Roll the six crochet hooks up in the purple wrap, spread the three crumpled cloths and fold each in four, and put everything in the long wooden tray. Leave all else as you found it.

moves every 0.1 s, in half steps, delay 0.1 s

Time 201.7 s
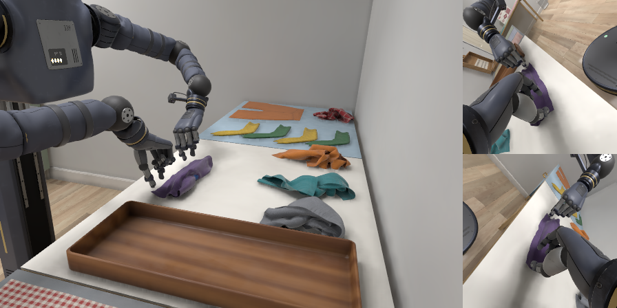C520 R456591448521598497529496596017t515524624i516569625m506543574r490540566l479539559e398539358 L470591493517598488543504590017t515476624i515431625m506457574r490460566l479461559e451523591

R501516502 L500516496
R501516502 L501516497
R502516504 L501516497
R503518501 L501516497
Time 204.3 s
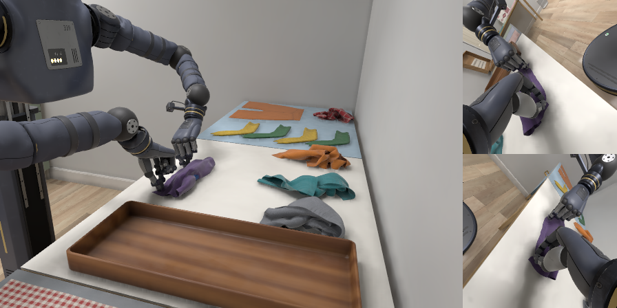C520 R457597450521598497529496596000t516541622i517554624m507544564r490543557l478542552e400542361 L469597490517598488543504590000t515460623i516445624m507455564r490458557l478459552e452527588

R502490499t500500501i500499500 L502492499502496499500
R504486498500496500500t500501500m500500501r500500501 L503486501502494499500
R504484498t500503499i500497499r500500501 L501482502502494499500t500497499i500503499
R505480498498498501500t499500502i499501502m499498511r500498510l501497508 L501480502501494497500t499504502i499495502m500501502r500501502l501501502
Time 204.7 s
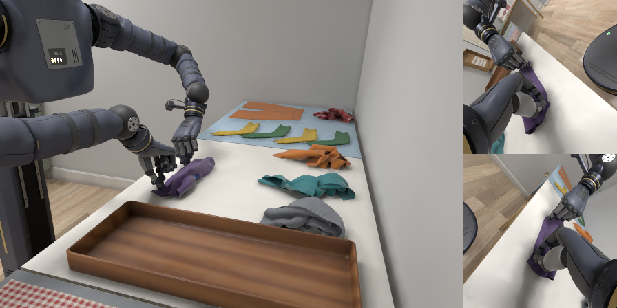C520 R458594450521598498527496596000t516541623i517554624m507545563r490543557l478542551e401540360 L470594490517598490540503592000t515459623i517447624m507455565r490458557l478459552e452526589

R507476497499498503500 L504478500502494499500t500500502i500499502m499501509r500502509l501502508
R512470497502498504500t500501501i500499501 L508472499502496504500t500499501i500501501l501502507
R515466495503500507500i500495500 L514466498501500508500t500496500i500505500
R515466495501500508500t501507498i501493498r500500499 L517466499503500507500t500497499i500503499
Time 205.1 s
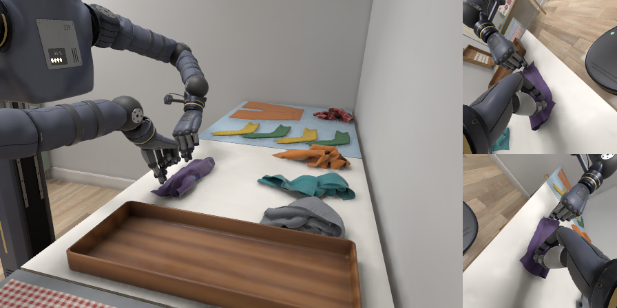C520 R460589450519598498526497596000t515541625i516555626m506543574r490541566l479539559e404536360 L471589490517598491537502593000t515460625i516445626m506457573r490460565l479461559e453523589

R510480498t501512496i502488496m500500497r500500497l500500498 L510480498502500504500t500492497i501507497m500500499r500500499l500500499
Rt501515495i502487495l501500497 L502494499501500502500t501486495i502513495m500500497r500500497l500500497
Rt501505499i501496499m501500497r500500497 Lt501491497i501508497l501500497
Rt501504499i501497499m501500497r500500497l501501497 Lt501496499i501504499m500500497r500500497
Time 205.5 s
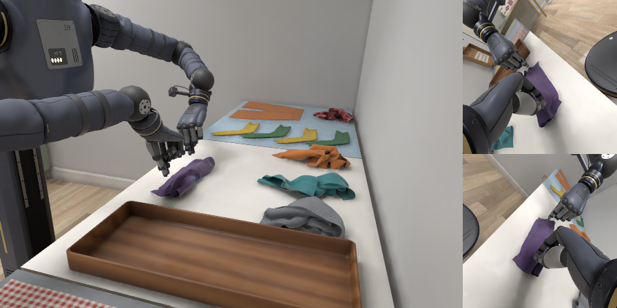C520 R461585449516599499526497596000t515543624i516553626m506543571r490541563l479539557e406535360 L473585490514599492537502593000t515457624i516447625m506456572r490460564l479461558e454523588

Rm500500497l500500498 Lt501497499i501503499l501500498
R498504505501500502500t500502499i500498499m500500499r500500499l500500499 L496504495501498502500t501499499i501501499
R494508511502502505500t500499499i500499499m500500503r500500502l500500502 L489508490501498506500t500502500i500499500m500500502r500500502l500500501
R491510515501504508500t500488500i499509500m500500505r500500505l500500504 L486510489501498508500t500512500i498490500m500500504
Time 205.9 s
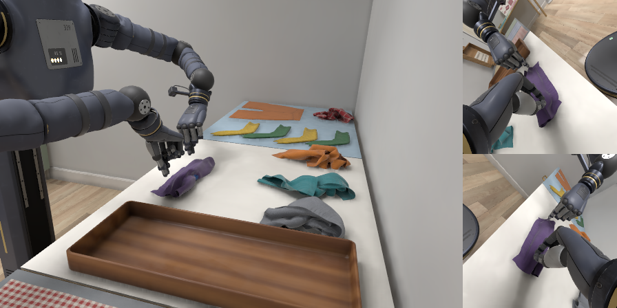C520 R461586450514599499527497596000t515542624i516554626m506543570r490540562l479539555e406536361 L472586489512599493536502593000t515459624i517446625m506456570r490460562l479461556e454523587

R492512512501504508500t500493500i499505500m500500505 L486512489503496507500t500506500i499495500m500500502
R494512511503502507500t500489500i499509500r500500502 L489512490503496507500t500512500i498489500m500500502r500500502l500500502
R494512511504502509500t500497500i499503500r500500501l500500501 L490512491501496508500t500503500i499497500m500500501r500500502
R495512509503502507500t500490500i499509500 L492512492501496508500t500510500i499489500
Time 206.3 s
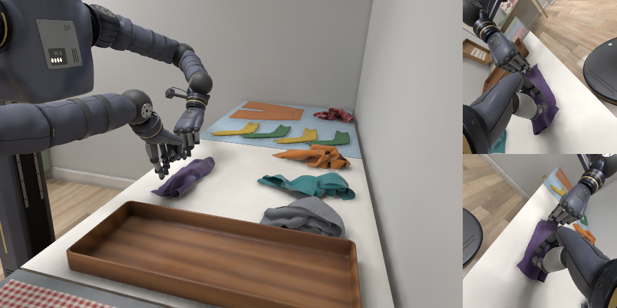C520 R459588453509600501529497596005t515533624i516561626m507543574r490540566l479539559e407538363 L469588487507600495534503594006t515468624i516438625m506456573r490460565l479461558e456525585

R497512508501502508500t500497500i499504500 L495514493501496508500t500503500i500497500m500500501l500500501
R498514505501502508500t500491500i500510500 L496514495501496508500t500510500i500489500
R499514503503504507500t500488500i500513500 L497512497501496508500t500512500i500488500
R498514501502502505500t500488500 L498512496502498505500
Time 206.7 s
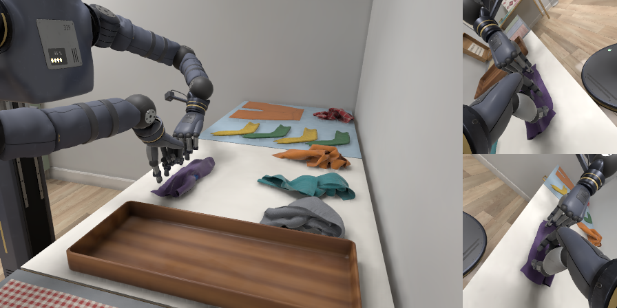C520 R458592454502600502531497595020t515523624i515572626m507543575r490540566l479539559e408539364 L468592486500600496530504595022t515478624i515427625m506456574r490460566l479461559e456527583

R500514500 L499514498
R500514500 L500516500t500502500
R500514500 L500516500i500501500
R500514500i500499500 L500514500i500501500
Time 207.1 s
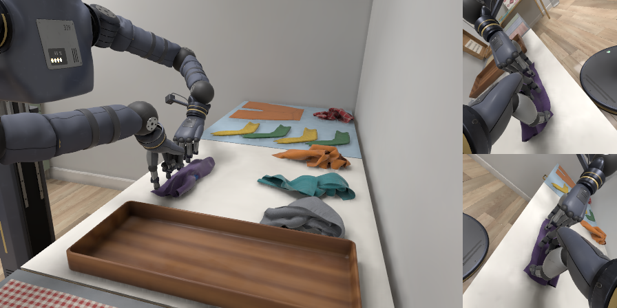C520 R458595454501600503531497595031t515515624i515579626m507543575r490540566l479539559e407540364 L468595485499600497530503595032t515485624i515421625m506456574r490460566l479461559e456529582

R500514500 L500514500
R500510500 L500510500
hold
hold
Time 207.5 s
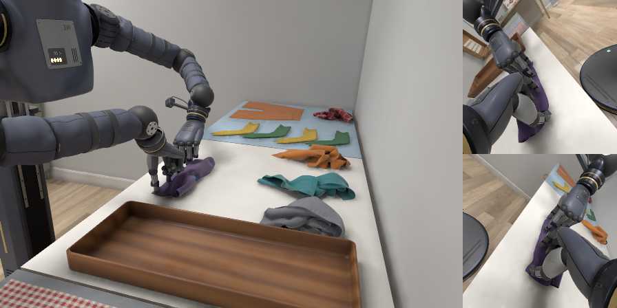C520 R458596454501600503532497595031t515515624i515578626m506543575r490540566l479539559e407541365 L468596485499600497530503595031t514485624i515422625m506456574r490460566l479461559e456529582

R500506500t500502500i500497500 Lt501498500i500502500
Rt501507499i501492499m500500498r500500499l500500499 Lt501493500i501507500m500500499r500500499l500499499
Rt500502500i500498500m499500500r500499500l501500500 Lt501487498i501513498m500500497r500500497l501499498
R501506502t500502500i500501500r500499500 Lt501482497i501516497l501500497
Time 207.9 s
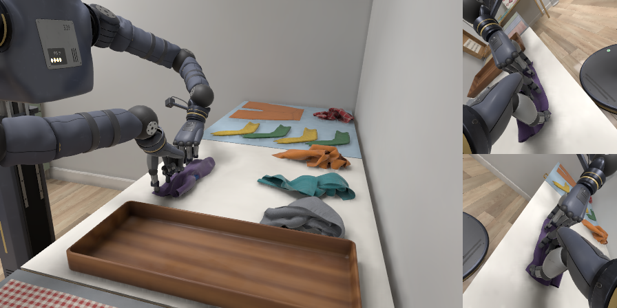C520 R458596454501600502532498595025t515518624i515573625m506543573r490540566l479539559e407541365 L468596485499600497530503595024t515481624i516428625m506456573r490460565l479461558e456530582

Ri499500500m500500501r500500501l500500501 L499506498t500500501i499498500m500500501r500500501l500500501
Rt500505500i500494499m500500499r500501499l499500500 Lt500507502m500500502
Rt500501500i500498500m501500500r500501500l500500501 L499502498t500512503l500500502
Rt501508499i501493499m500500499r500500499l500500499 Lt500511502m500500501l500500501
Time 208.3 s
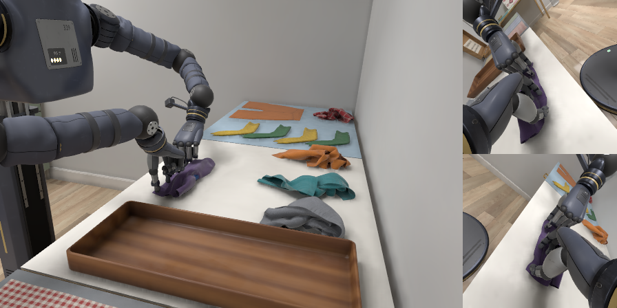C520 R458596454501600502532497595024t515518624i515572625m506543574r490541566l478539560e407541365 L467596485499600497530503595021t515477624i515426625m506456574r490460566l479461559e457530582

R501506502t500502500i500503500m500500501r500500501l501500500 Lt500510501
hold
Rt500499501i500502501 Lt500502500i500502500
Rt500504500i500494500m500500499r500500499
